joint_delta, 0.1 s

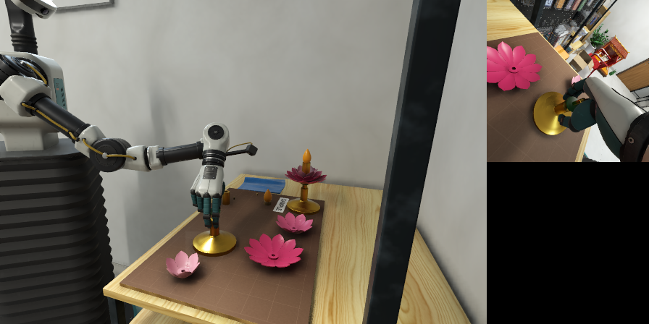R joints 46 14 53 -27 -106 96, 525 -462 82, 0 0 -100, -38 -92 0, 33, tips 15 24 124, 24 71 126, 7 71 126, -10 42 58, -21 40 53. Torso joints 387. Base. Camera 413 -1097 407, 27 93 -26, 96 -28 1

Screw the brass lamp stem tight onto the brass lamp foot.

R393523684545579267501t500499500i500499500m500500499r500499503l501499505 B500500500
